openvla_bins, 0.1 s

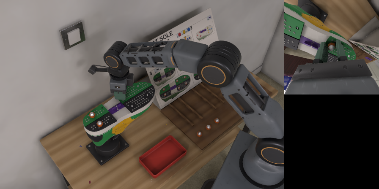R -78 -6 1168, 1 64 77, 10 -76 64, 27. Camera 1118, -1 -64 -77

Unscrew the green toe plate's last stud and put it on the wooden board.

128 128 128 128 128 128 0
